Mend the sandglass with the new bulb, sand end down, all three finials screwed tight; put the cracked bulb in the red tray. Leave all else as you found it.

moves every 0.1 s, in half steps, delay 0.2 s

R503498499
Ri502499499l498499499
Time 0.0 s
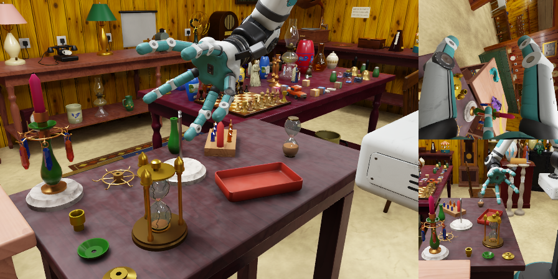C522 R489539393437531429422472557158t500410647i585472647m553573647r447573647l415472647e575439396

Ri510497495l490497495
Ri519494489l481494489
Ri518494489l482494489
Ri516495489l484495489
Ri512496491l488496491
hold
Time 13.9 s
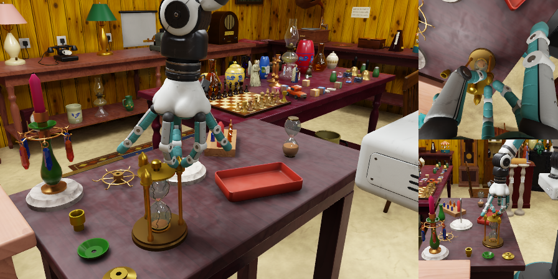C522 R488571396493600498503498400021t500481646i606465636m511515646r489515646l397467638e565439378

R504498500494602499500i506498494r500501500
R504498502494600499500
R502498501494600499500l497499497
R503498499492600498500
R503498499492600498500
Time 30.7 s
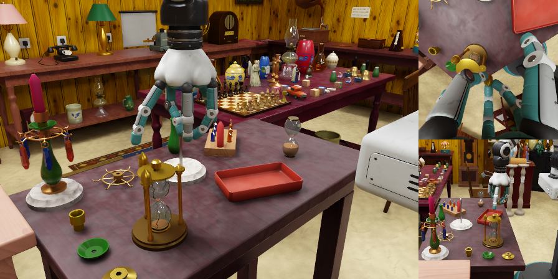C522 R495557399500600500552500415013t500486647i589471645m509512646r492512646l411471645e575433376

R532524512500570500500
R521522507500550500500
R513512501501526498500
hold
R503498499
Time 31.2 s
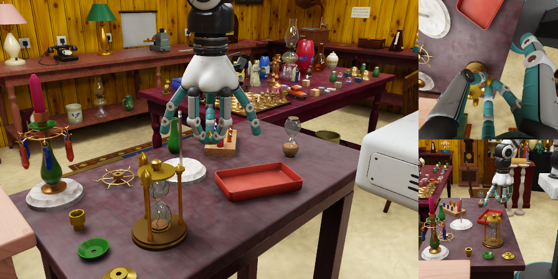C522 R503562402500600500490500400013t500486647i589471645m509512646r492512646l411471645e577433377

hold
R504498502499502502500
R507496503499510502500
R512496503500520500500
R518508504500536500500
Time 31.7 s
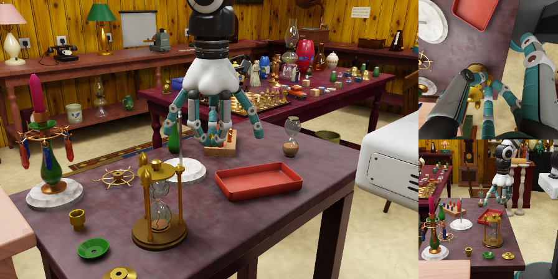C522 R504562402500600500487500401013t500486647i589471645m509512646r492512646l411471645e577433377

R521524507500552500500
R519542507500570500500
R515552505500584500500
R514558504500588500500
R509558504502590501500
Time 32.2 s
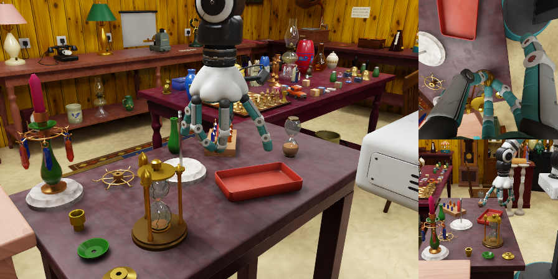C522 R508569403500600500442500418013t500486647i589471645m509512646r492512646l411471645e574434379

R508560502502590501500
R506560501499590502500
R506560501499590502500
R506560501499590502500
R504560500500588500500
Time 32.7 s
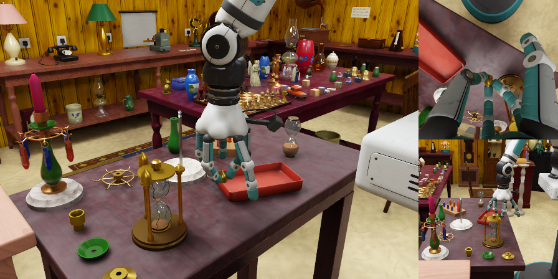C522 R509587404500600500400500491013t500486647i589471645m509512646r492512646l411471645e563441384

R504558500500586500500
R503550499499576502500
R502542501499562502500m492490493r506489493
R502532501500534500500
R503524499500510500500
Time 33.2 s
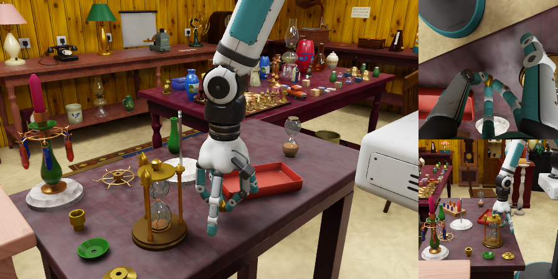C522 R510603404500600500423500564013t500486647i589471645m509512646r492512646l411471645e552450388

R503512499
hold
hold
Rt500507496m496495497r503494497
Rt500499500m500499500r501500500
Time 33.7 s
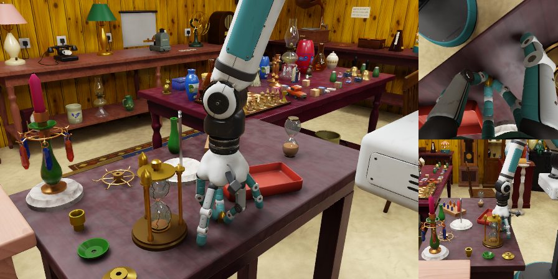C522 R510607404500600500430500571013t500486647i589471645m508512646r492512646l411471645e550452389

Rm501500500r500501500
Rm501501500
Rt500500499r499501499
Rt500499499m500501499
Rt500495500i502500499m503504500r497504500l498499499
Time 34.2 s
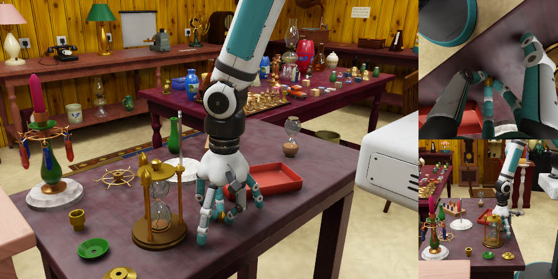C522 R510607404500600500429500571017t500484647i589471645m510513647r491513647l411471645e550452389

Rt500492500i512496493m504506500r496505500l488496494
Rt500494500i516495491l487496492
Rt500498500i515495490m502502500l487496492
Ri512496491l488496491
Ri505498496l489496491
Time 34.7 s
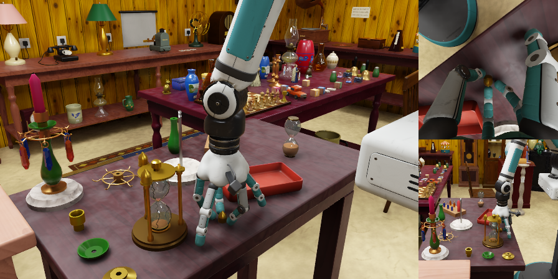C522 R510607404500600500429500571030t500476647i602467638m513518646r487518646l401468640e550452389

Ri508497493l492497493
Ri504499496
Ri503499497
Ri502499498
Ri504499496
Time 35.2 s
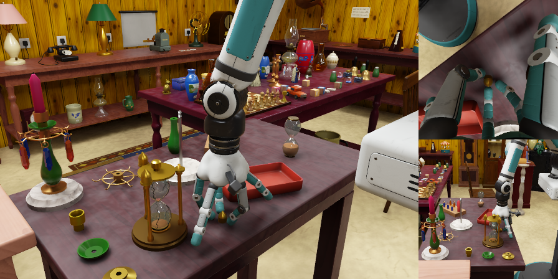C522 R510607404500600500429500571030t500477647i610464632m514518646r487519646l388463630e550452389

R503488499i503499497
R503466499
R502440501i502499498
R502418501
R500404500500504500500
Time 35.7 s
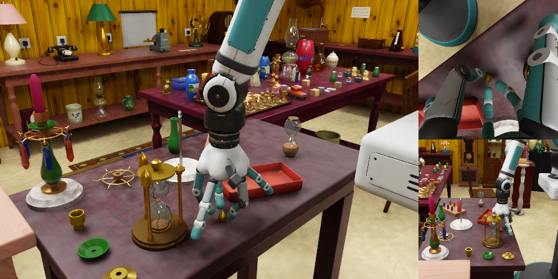C522 R510600404500600500429500571030t500477647i611464631m514518646r487519646l388463629e555448387

R496398498500510500500i501500499
R494400499498532499500
R491402500498564499500
R485404500499584497500
R481406498497588497500
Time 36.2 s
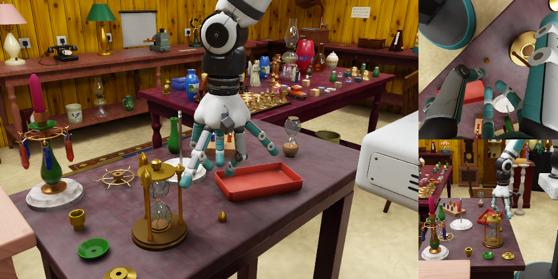C522 R508573404499600499451500587030t500477647i612464630m514518646r487519646l388463629e572435380

R472408498497590497500
R463410498499590497500
R453418496499588497500l499500500
R443432495499584497500
R434456496500578496500
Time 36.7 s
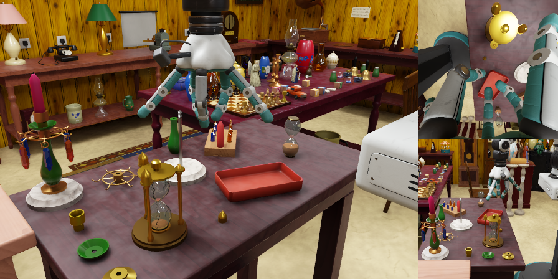C522 R498549403501600498533502594030t500477647i611464631m514518646r487519646l387463629e579432376

R427484495500574496500
R427514497500574496500
R429540496502580496500
R440562496502586496500
R455574497502586496500
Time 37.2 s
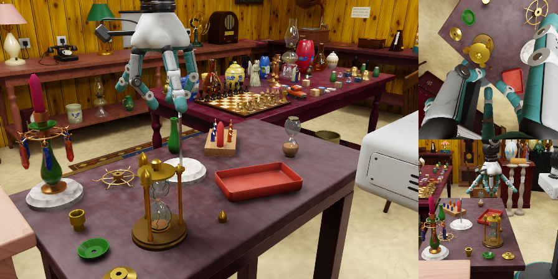C522 R478547402504600496588498547030t500477647i611464631m514518646r487519646l387463629e564439379

R472572498501576498500
R487556499503558499500
R498534499503536499500
R503514499500516500500
hold
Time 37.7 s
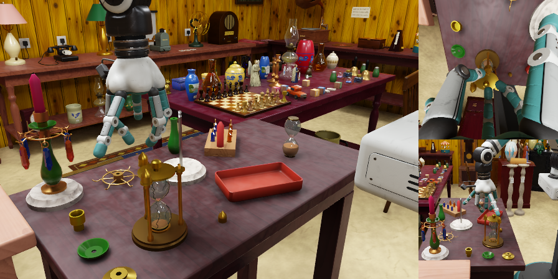C522 R471564402505600495599494487030t500477647i611464631m514518646r487519646l387463629e552448381

hold
hold
R503516499
R503532499
R503532499
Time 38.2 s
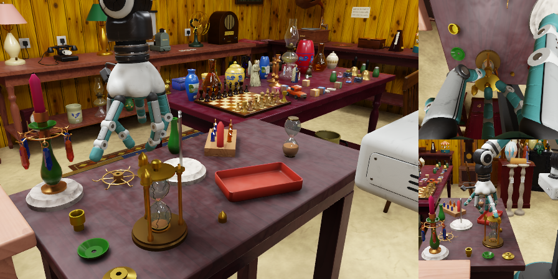C522 R471566402505600495599495485030t500477647i611464631m514518646r487519646l387463629e551449382

R503522499
R504512500
Rr499501501
hold
Rr498503502
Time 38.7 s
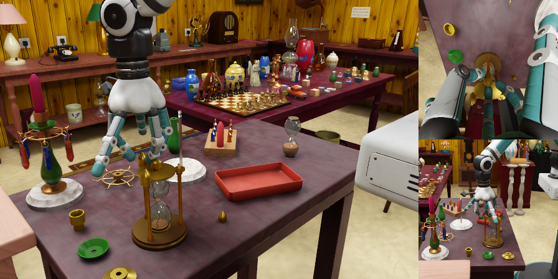C522 R470572402505600495599495485028t500477647i611464631m514518646r488516645l387463629e549451382

Rt500502500r499502502
Rt500505500m497497500r501499501
R503500497502498501500t500508500m495494500r503496501
Rt500510500m494491500r505493501
R503498499499498502500t500505500m496494500r502497501
R504498502499498502500t500500499m497496500r501498500
R504498502500498500500t500507496i501500499m497496497r503495497l502501501
R503498499500498500500t500514492i498501502m494492494r507491493l505502504
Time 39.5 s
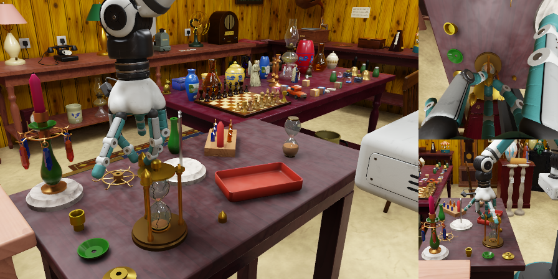C522 R470572401504600495599495487015t500484648i611464631m509513648r491513648l387463629e549451382

R503498499500496500500t500519489i495502504m492489491r509488491l506502505
R503498499499490502500i493502506l506502505
R503498499499482502500t500517490i493502505l506502505
R502496501499470502500i494502505l506502505
R502496501499460502500i494502504l506502504
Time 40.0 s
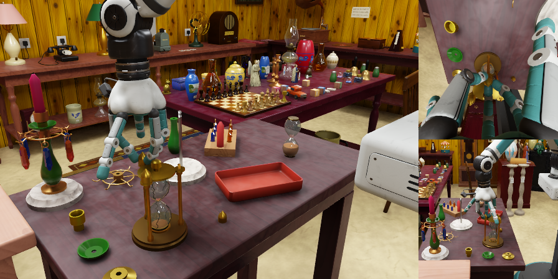C522 R470572401504600495600495493013t500486647i606466636m508512646r492512646l394466635e549451382

R503498499498456504500i494502504m493489492l506502504
R503498499498456504500i497501502l507502504
R504496500499462502500i497501502l507502504
R503496499499472502500i497501502l507502504
R502498501499484502500i498501501l506502503
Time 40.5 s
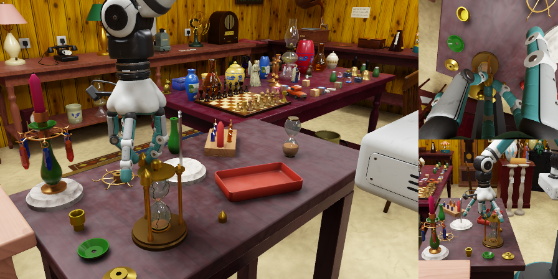C522 R470572401504600495595497530013t500486647i598468641m508512646r492512646l403469641e549451382

hold
hold
R503496499497458501500i498500501m493489493l502501501
R503496499496414505500
R503498499495398506500
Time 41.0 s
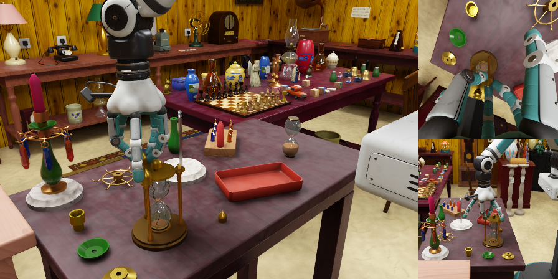C522 R470572401504600495590498544013t500486647i596469642m508512646r492512646l410471644e549451382

R503496499495396506500
R503496499496396505500
R503498499496396505500
R503498499495396506500
R503498499495398506500
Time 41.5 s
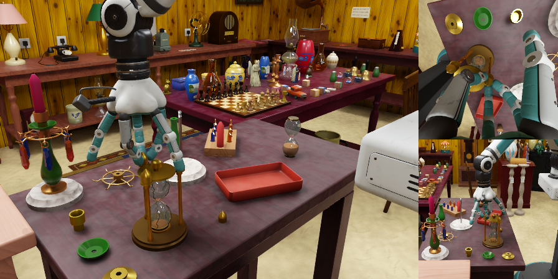C522 R470572401505600495514504599013t500486647i594469643m508512646r492512646l411471645e549451382

R503498499496398505500
R503498499496396505500
R503498499495396506500
R504498500495396506500
R504498500496396505500
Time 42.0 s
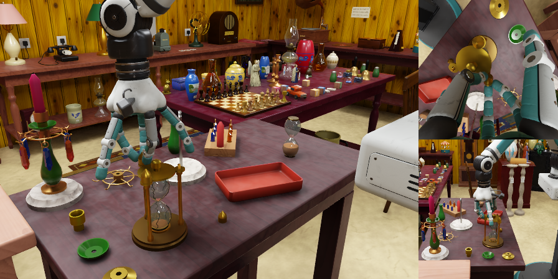C522 R470572401505600495425507566013t500486647i594469643m508512646r492512646l411471645e549451382

R503498499496396505500
R503498499496396505500
R503496499496396505500
R503496499496396505500i499501501m494488493r508487492
R503498499495396506500
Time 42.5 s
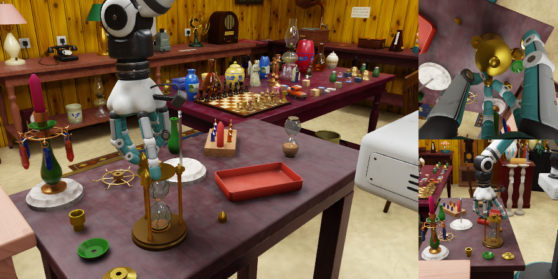C522 R470572401504600495404503472013t500486647i594469643m508512646r492512646l411471645e549451382

R504498500495396506500
R504496500496396505500i501500499r508487491
R503496499496396505500
R503498499496396505500
R504498500496398505500i498500500
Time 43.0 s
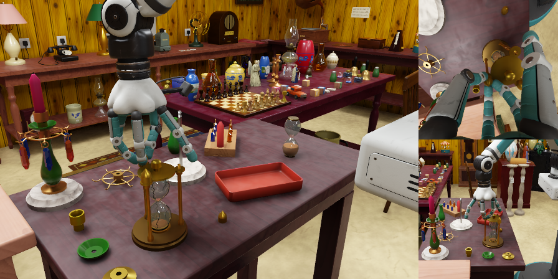C522 R470572401504600495471497404013t500486647i593470644m509512646r492512646l411471645e549451382

R503496499496398505500
R503496499495396506500i496501502
R504498500495396506500
R504498500496398505500
R503498499498428504500
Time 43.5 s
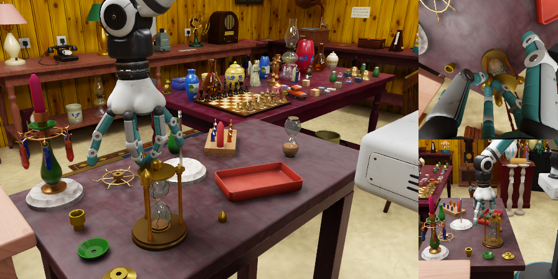C522 R470572401504600495564493423013t500486647i591470644m509512646r492512646l411471645e549451382

R503498499499470502500
hold
hold
Rt500511494m495493495r505491494
R504498502500502500500t500503499m499498499r501498499
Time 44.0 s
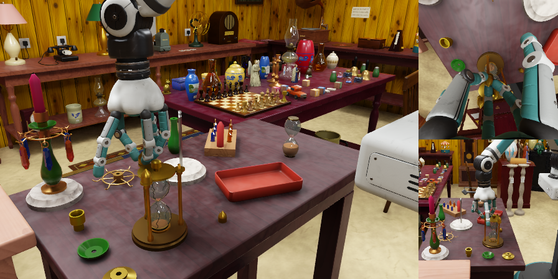C522 R470572401504600495590494457013t500486647i590471645m509512646r492512646l411471645e549451382

Rt500499500m501500500r500501500
R503496499500504500500m501500500
R503494499500514500500t500499500m501501500r500500499
R503492499501530498500t500499499r499500499
R503492499503560497500t500498499m501502499r498501499
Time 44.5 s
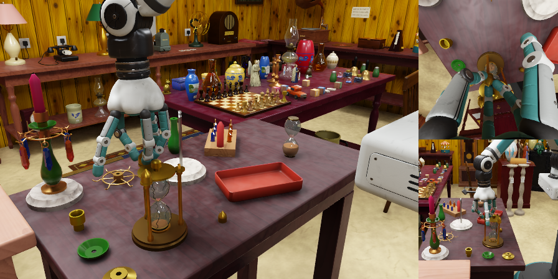C522 R470572401504600495587494452017t500483647i590471645m510513647r491513647l411471645e549451382

R503494499504588495500m501501500r499502500
R504498500504598495500i510497495r499502501l490497495
R504498500504600495500i513496492l487495492
R503498499504602495500i516495489l487495492
R503498499506602496500i513496490r499500500l488496491
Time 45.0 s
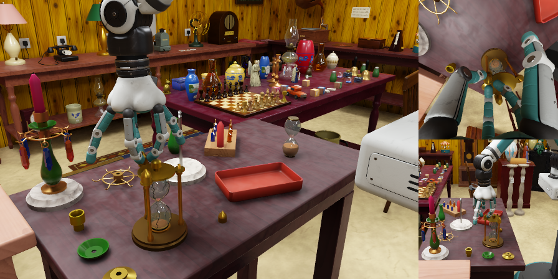C522 R471571401505600495528494404021t500482646i597469642m511515647r490515646l404469641e550451382

R503498499506600496500i511496491m500501500l490497493
R503498499504600495500l492498494
R502498501503602497500l494498495
R502498501503602497500i502500498
R503498499504602495500i501500499
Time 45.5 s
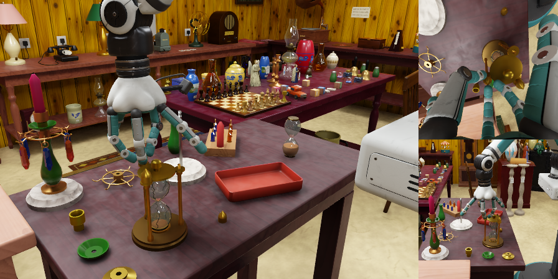C522 R470571401504600496436499423021t500482646i611464630m511515647r489515647l389464631e550451382

R503498499504602495500i501500499
R503498499504600495500
R504496500503600497500
R504498502503602497500
R502498501504602495500
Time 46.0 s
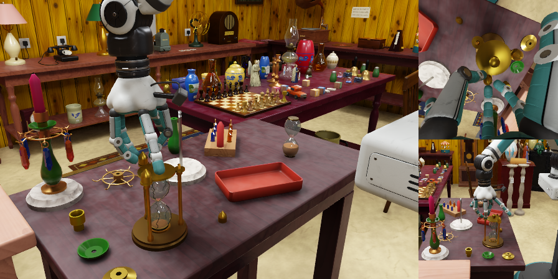C522 R471571401504600496400504509022t500482646i612464629m511515647r489515647l388463629e550450382

R503498499504600495500
R503498499503600497500
R503496499503602497500
R502496501503602497500
R503498499503600497500
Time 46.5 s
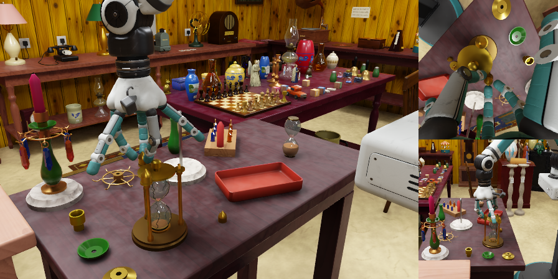C522 R471571401504600496452506587022t500482646i612464629m511515647r489515647l387463629e550450382

R504498500504600495500
R504498500504602495500
R503498499503602497500
R503498499503600497500
R502498501503600497500
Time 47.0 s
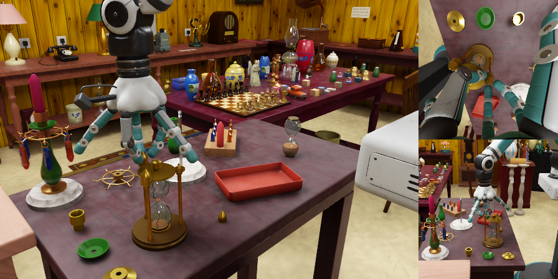C522 R471571401504600496545502589022t500482646i612464629m511515647r489515647l387463629e550450382

R502498501503602497500
R504498500504602495500
R504496500504600495500
R503500499503584497500
R503504499503556499500
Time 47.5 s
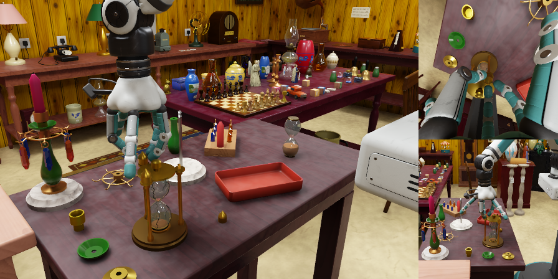C522 R471571401504600496599497514022t500482646i612464629m511515647r489515647l387463629e550450382

R503506499502530501500
hold
hold
hold
Rt500503500m498497500r501498501
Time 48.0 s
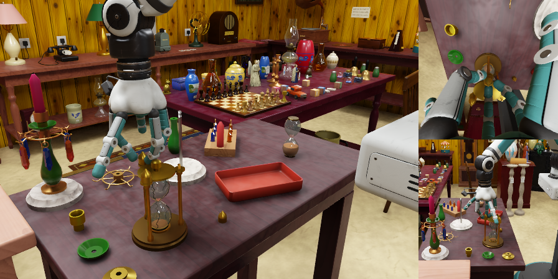C522 R470572401503600497599497486021t500482646i612464629m511515647r490515646l387463629e550450382

R503500499500498500500t500504500m497496500r502497501
Rt500504500m497496500r502496500
R503498499500498500500t500499500
Rt500504497i499500501m497496497r502496497l501500501
R503500499500494500500t500510494i496501503m494492494r505493495l506502505
R502498501499472502500t500514492i494502505m493490492r507490493
R502496501498446504500i494502505l506502505
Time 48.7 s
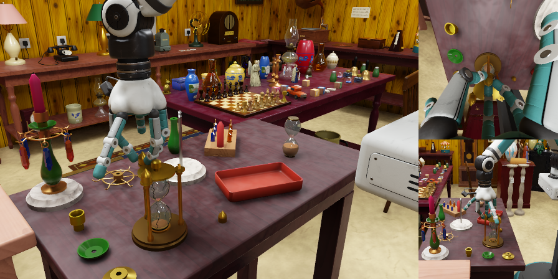C522 R471572401503600496599496488015t500484646i612464629m509512647r492512646l388463630e549451382

R503496499498422504500i494502505l506502505
R503496499497404503500i494502505m494490494l506502505
R503496499497398503500i494502504l506502504
R503496499496396505500i494502504l506502504
R503496499496396505500i494502504l506502504
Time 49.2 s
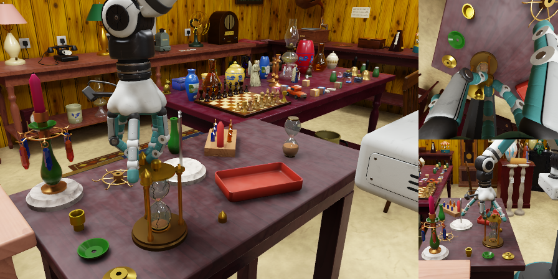C522 R471572401504600496585499552013t500485645i603466637m509512646r492512646l397467638e549451382

R503498499496396505500i493502504l507502504
R503498499496396505500i493502504l506502504
R503496499497396503500i494502504
R503496499498396504500i495502503l504501502
R503498499496396505500i496502502l501500500
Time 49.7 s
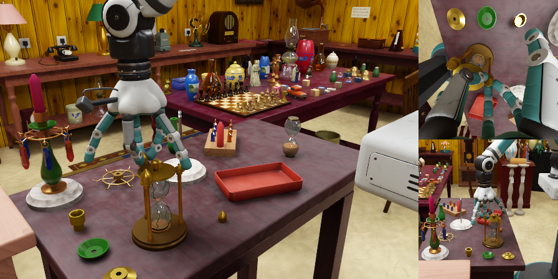C522 R471572401503600496503504600013t500485645i594469642m509512646r492512646l406469643e549451382

R503498499496396505500
R503496499497396503500r508491494l501501500
R503496497497396503500
R503498497497398503500l503501501
R503498499496398505500
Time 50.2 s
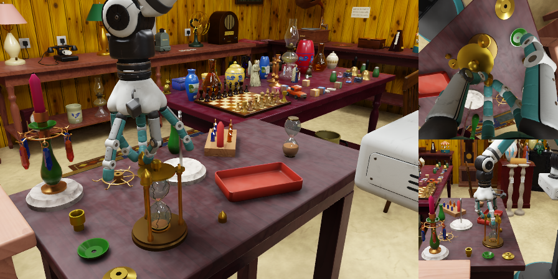C522 R470572402503600497418505556013t500485645i589471645m508512646r491511646l409470644e549451382

R503498499496396505500
R503496497497396503500
R503496497497396503500
R503498499497396503500r509492493
R504498500496396505500
